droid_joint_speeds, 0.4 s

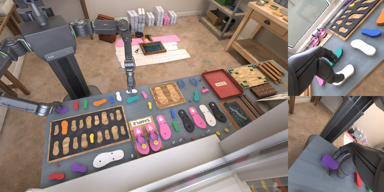R joints 86 48 -120 99 121 -67 -113, 370 -200 761, 0 0 -100, -85 52 0, 32, tips 13 17 105, 20 61 105, 5 61 105, -8 34 55, -18 32 50. L joints 92 69 -121 98 82 -24 6, 521 329 795, 0 0 -100, -89 46 0, 36, tips 12 -15 104, 20 -64 106, 5 -64 106, -8 -34 55, -18 -33 50. Torso joints 669. Base. Camera 1130 -41 1678, -44 39 -81, 60 80 5

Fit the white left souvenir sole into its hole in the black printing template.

[-0.02, -0.02, 0.01, -0.03, 0.00, -0.01, -0.01, 0.84, -0.002, 0.003, 0.000, -0.001, -0.005, 0.000, 0.000, -0.005, -0.001, 0.000, 0.000, 0.000, 0.000, 0.000, 0.000, -0.16, -0.07, 0.00, -0.13, 0.02, 0.15, -0.06, 0.57, 0.000, -0.003, 0.000, 0.000, 0.005, 0.000, 0.000, 0.003, 0.000, 0.000, 0.000, 0.000, 0.000, 0.000, 0.000, 0.000, 0.000, 0.000, 0.000]
